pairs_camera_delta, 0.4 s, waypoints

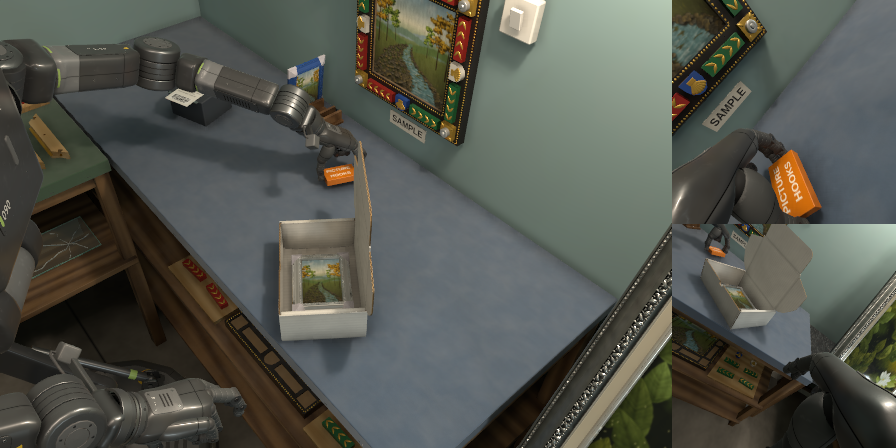R -192 281 824, 10 67 74, 84 -45 31, 96, tips 15 -12 123, 24 106 124, 6 106 125, -10 40 66, -22 39 59. L 10 -122 1410, 1 71 70, -95 22 -21, 73, tips 15 0 124, 24 -88 126, 6 -89 125, -10 -40 66, -22 -39 60. Base. Camera 928, 0 -71 -70

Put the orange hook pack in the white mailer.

R: position x=+0 y=+0 z=+0 rotation rx=-0.1 ry=+0.1 rz=-0.1 thumb thumb_x=+0 thumb_y=+0 thumb_z=+0 index index_x=+0 index_y=+0 index_z=+0 middle middle_x=+0 middle_y=+0 middle_z=+0 ring ring_x=+0 ring_y=+0 ring_z=+0 little little_x=+0 little_y=+0 little_z=+0 | L: position x=-14 y=-55 z=-60 grip=-18 thumb thumb_x=+0 thumb_y=-16 thumb_z=+0 index index_x=-1 index_y=+6 index_z=+0 middle middle_x=+0 middle_y=+8 middle_z=-1 ring ring_x=+0 ring_y=+0 ring_z=-5 little little_x=+1 little_y=-1 little_z=-3 | base forward=+0 left=+0 turn_left=+0.0
